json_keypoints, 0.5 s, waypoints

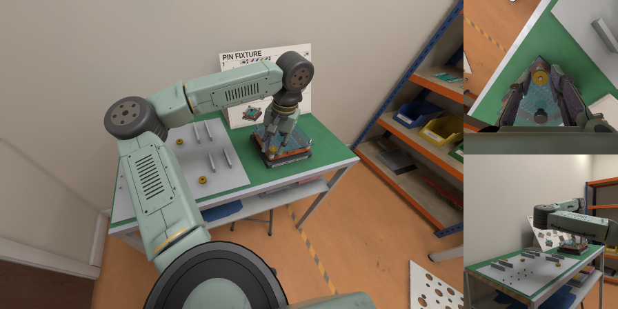R 600 -229 92, 0 0 -100, 67 74 0, 36. Base. Camera 233 -15 503, 66 -13 -74, -19 -98 0
{"arm": {"points": [600.8, -228.9, 211.9, 581.5, -249.6, 91.9, 619.4, -207.8, 91.8]}, "base": [0.0, 0.0, 0.000]}

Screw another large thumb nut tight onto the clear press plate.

{"arm": {"points": [600.8, -228.6, 227.8, 581.7, -249.5, 107.9, 619.1, -207.5, 107.8]}, "base": [0.0, -0.1, 0.000]}
